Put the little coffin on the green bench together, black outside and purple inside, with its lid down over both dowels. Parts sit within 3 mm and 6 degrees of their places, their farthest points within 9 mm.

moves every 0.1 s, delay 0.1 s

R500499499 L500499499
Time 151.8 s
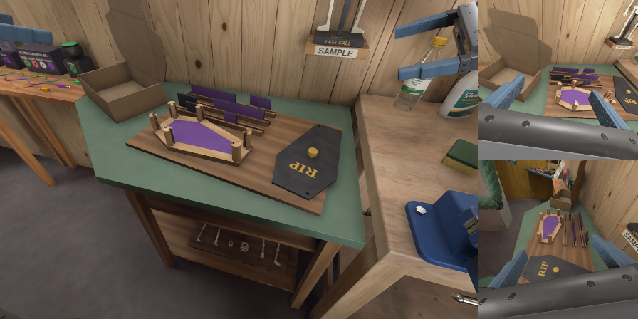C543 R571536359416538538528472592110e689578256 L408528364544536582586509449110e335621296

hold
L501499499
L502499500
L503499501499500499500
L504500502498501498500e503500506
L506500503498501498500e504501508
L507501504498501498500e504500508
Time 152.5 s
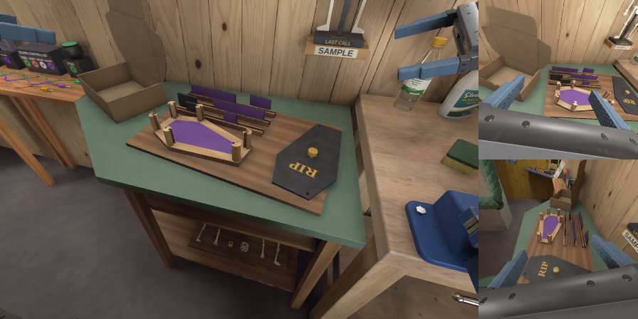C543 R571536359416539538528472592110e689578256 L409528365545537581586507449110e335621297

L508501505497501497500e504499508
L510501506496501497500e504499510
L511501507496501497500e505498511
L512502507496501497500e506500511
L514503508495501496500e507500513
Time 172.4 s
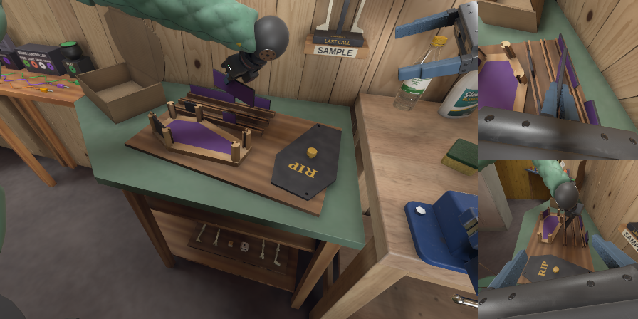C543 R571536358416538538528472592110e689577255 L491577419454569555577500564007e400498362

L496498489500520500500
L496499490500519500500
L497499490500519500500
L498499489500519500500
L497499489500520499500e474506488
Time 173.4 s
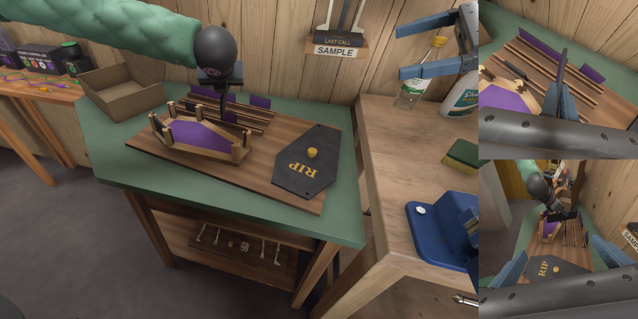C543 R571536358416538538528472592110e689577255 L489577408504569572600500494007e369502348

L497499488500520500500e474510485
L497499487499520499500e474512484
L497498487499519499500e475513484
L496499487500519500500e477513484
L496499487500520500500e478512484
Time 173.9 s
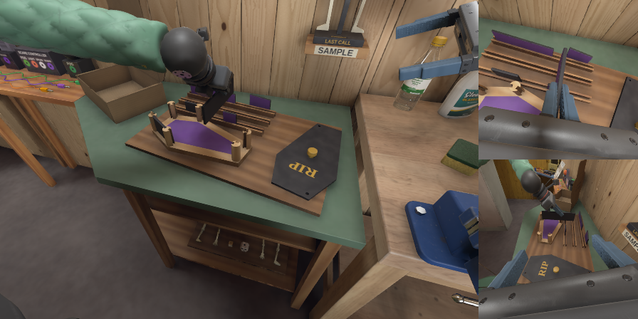C543 R571536358416538538528472592110e689577255 L488577401529570566592500460007e354508339

L497498486500520500500e480511485
L497499486500520499500e482510485
L497499486500519499500e482517487
L496498486500519500500e482523489
L496499486500519500500
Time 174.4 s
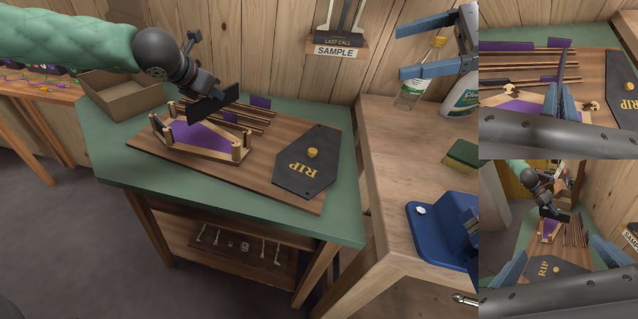C543 R571536358416538538528472592110e689577256 L487577395550569552572500430007e342514329

L496499485500520500500
L496498485500520500500
L496498485500520500500
L496499484500520500500
L496499484500520500500
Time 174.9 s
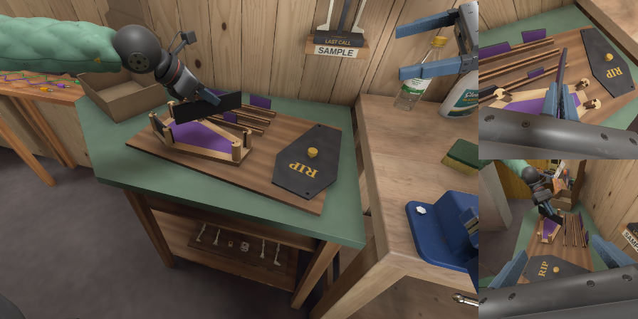C543 R571536358416538538528472592110e689578256 L485577387565570531543500410007e335522322

L496499484500520500500e496511499
L495499485500520500500e498511501
L495499484500520500500e498512502
L495499484500520500500e500511504
L495498484500520500500e500511505
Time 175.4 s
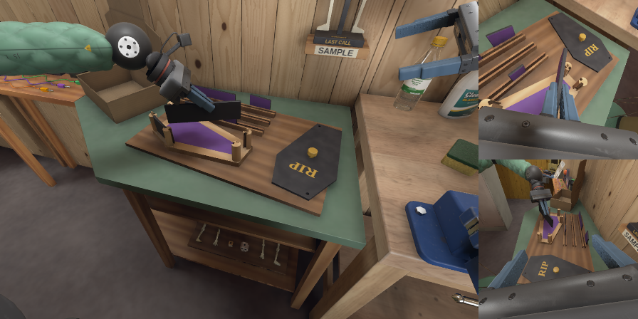C543 R571536358416538538528472592110e689578256 L483577379572569506508500400007e331529320

L494498484500519500500e502509506
L494500484500519500500e503506507
L494500486500518500500e504504508
L496502489500515500500e505503509
L497507492500510500500
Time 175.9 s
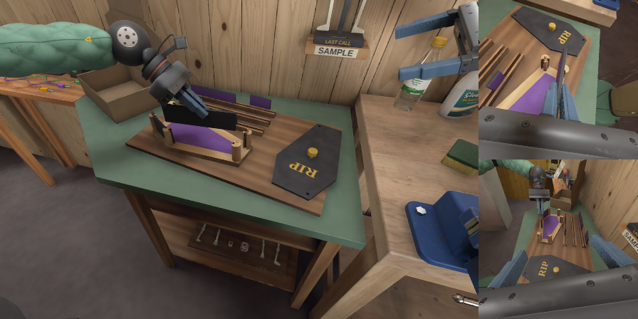C543 R571536358416538538528472592110e689578255 L480578372570569482475500403007e331533321

L498511495500505500500
L499508498
hold
L500499499
hold
hold
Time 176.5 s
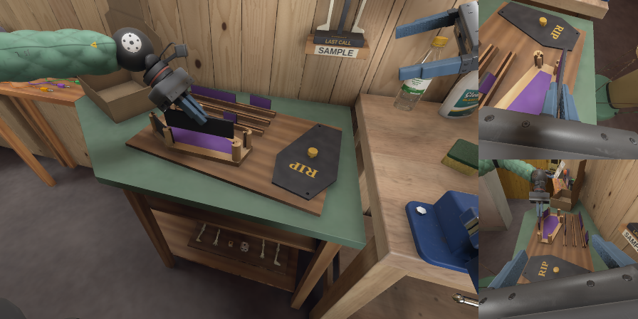C543 R571536358416538538528472592110e689578256 L479581371568569477469500405007e331534322

hold
hold
hold
L501498499
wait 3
L500503499500501500500
L500507499
L500507499
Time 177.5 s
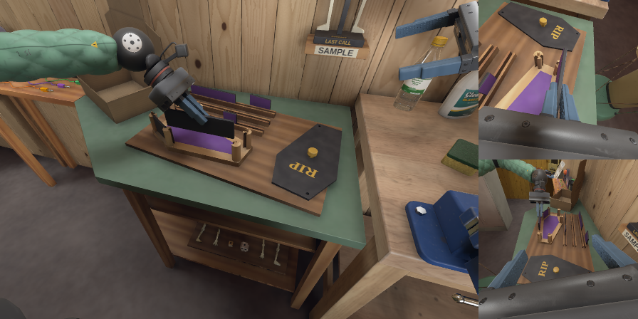C543 R571536358416538538528472592110e689578256 L480582371568569477468500405007e332534322

L500505499
L500504498
L500506498
L499511499
L500518499
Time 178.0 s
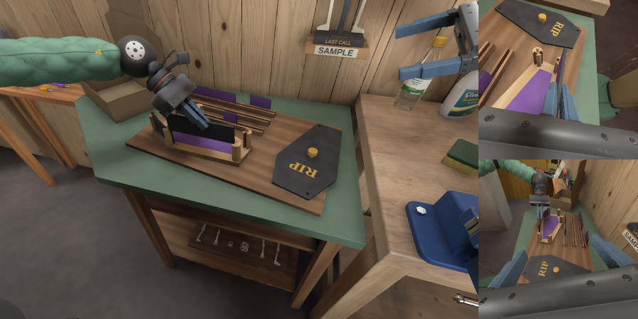C543 R571536358416538538528472592110e689578255 L480585371568569477468500405007e332536323

L501524499e505502508
L500523499
L500518499
L500513499
L500505499
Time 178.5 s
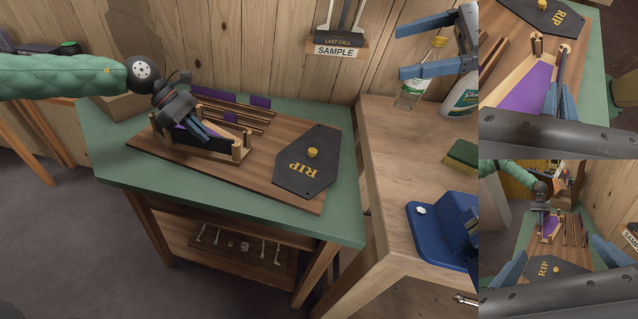C543 R571536358416538537528472592110e689578255 L480597371568569477468500405007e332538324

L500501499
hold
hold
L500499499500500500517
hold
hold
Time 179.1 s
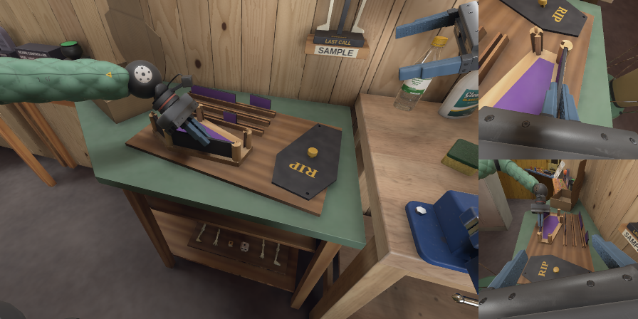C543 R571536358416538538528472592110e689578256 L480598371568569477468500405013e332539324

hold
hold
hold
hold
L499488499
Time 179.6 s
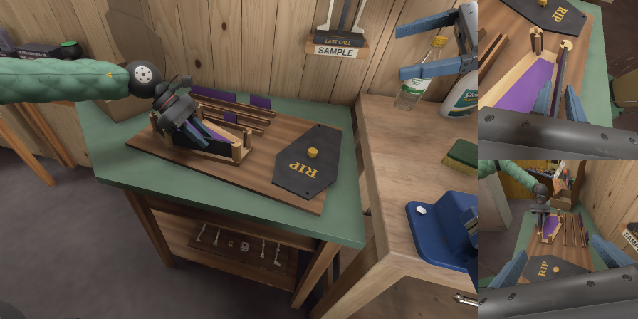C543 R571536358416538538528472592110e689578256 L480598371568569477468500405024e332539324

L499478499
L500468499e502491501
L500463499e503487501
L500458499e502487500
L500459499e503489501
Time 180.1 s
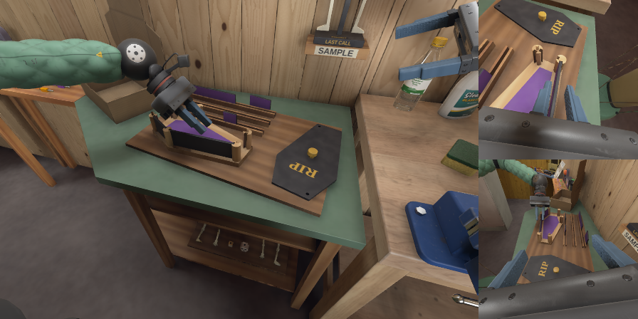C543 R571536358416538538528472592110e689578255 L480585371568569477468500405024e332536323

L500461499e504489502
L500469499
L500477499
L500484499
L500491499
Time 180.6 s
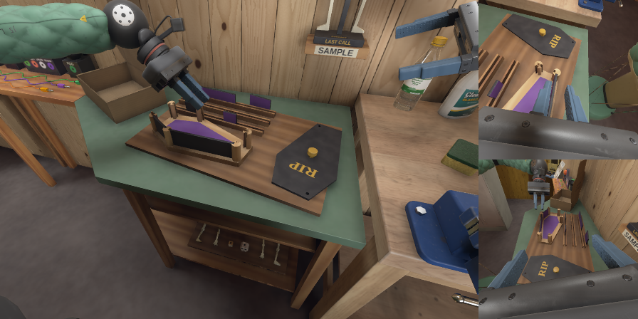C543 R571536358416538538528472592110e689578256 L480569371568570477468500405024e332531322

hold
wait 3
L500499499500499501500
L500500500499499502500
L500501502498498503500
L500502504497496504500
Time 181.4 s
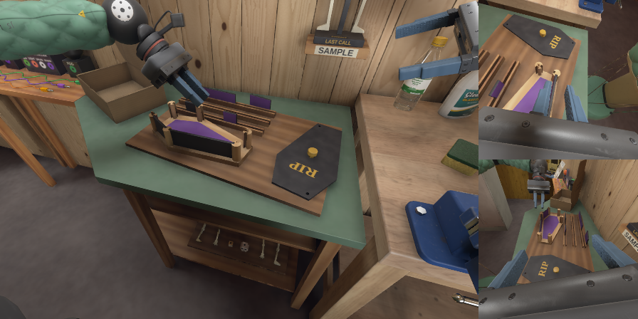C543 R571536358416538538528472592110e689578256 L480568371567570477469499405024e332530322

L500503505496495505500
L500505506495494507500
L500506507495493508500e511495513
L500506508495492509500e512495514
L500507510494490511500e514494516
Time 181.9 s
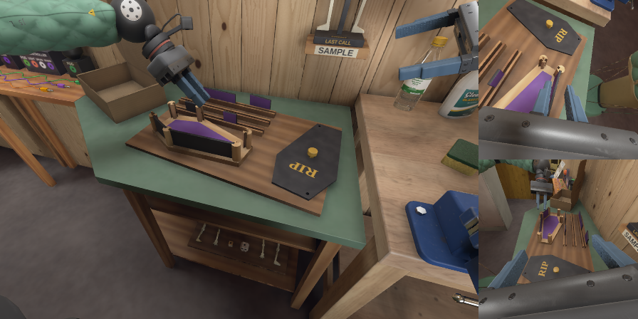C543 R571536358416538538528472592110e689578255 L480570374562575477478488403024e335527325

L499507512493489512500e516492517
L499508513493488513500e516491517
L499508514494486513500e519491518
L499508515494484514500e520492519
L499508516494483515500e520491519
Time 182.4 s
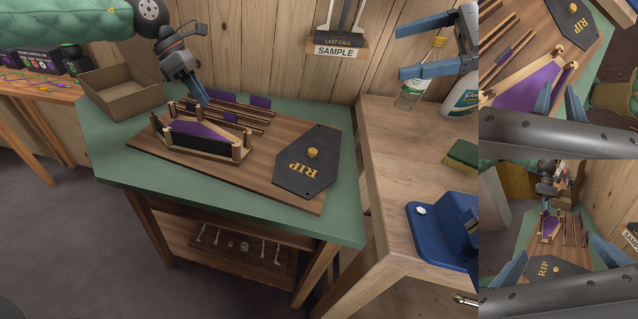C543 R571536358416538538528472592110e689578255 L480575381549585479503474403024e342523332

L498508518495481516500e523489520
L498507519496480517500e522489519
L497506520497478517500e525489520
L498505521498478517500e525490520
L497505522499476517500e527489520
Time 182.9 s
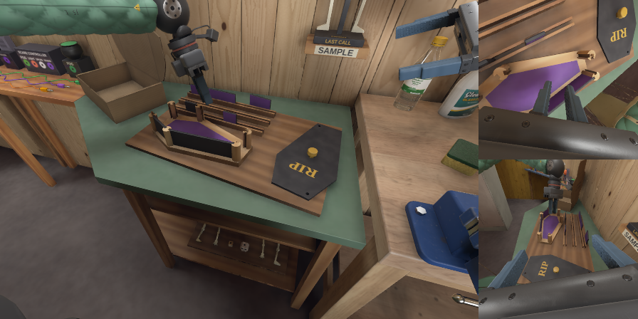C543 R571536358416538538528472592110e689578255 L479580391529594484544472415024e351518340

L497504522501475517500e528488519
L497502523503474517500e527489518
L497501523504473516500e530490519
L497500523505472515500e530490518
L498498523507473515500e529491517
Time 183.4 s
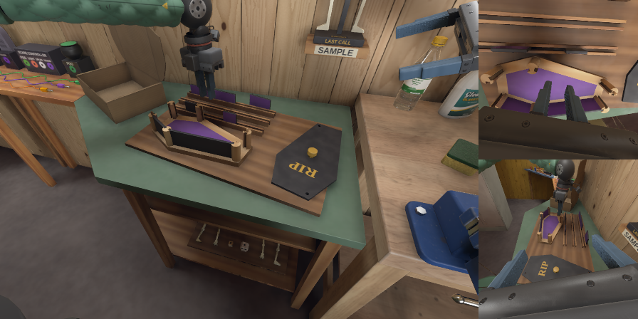C543 R571536358416538538528472592110e689577255 L477582404504600494583493445024e364511348

L498496523509473515500e531491517
L498495523511473514500e531491516
L498493522512473512500e531492515
L499491522513473511500e530493514
L500490520515474510500e532493514
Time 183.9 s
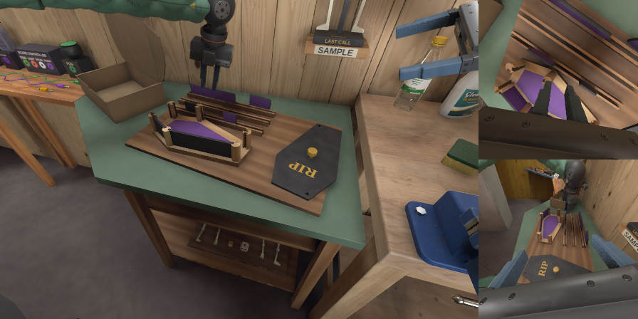C543 R571536358416538538528472592110e689577255 L477581416479598506597521494024e377505354

L500490520516475510500e531494513
L501489518516476509500e530495512
L501487517517477508500e530495511
L502486516517479507500e528495510
L502486515517481506500e528496510
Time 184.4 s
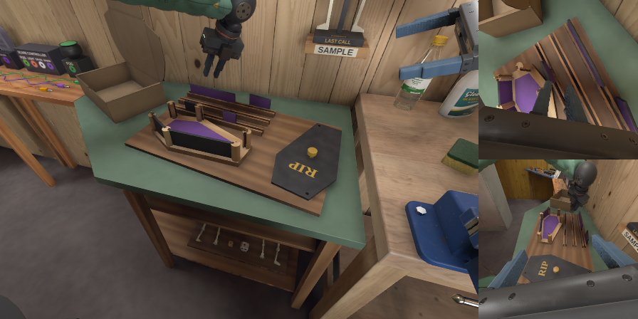C543 R571536358416538538528472592110e689577255 L477575427457589517584532544024e390500359

L502487513516483505500e526497509
L503487512516484504500e525498508
L503487511516485504500e524499508
L503488509515486503500
L503489507513488502500
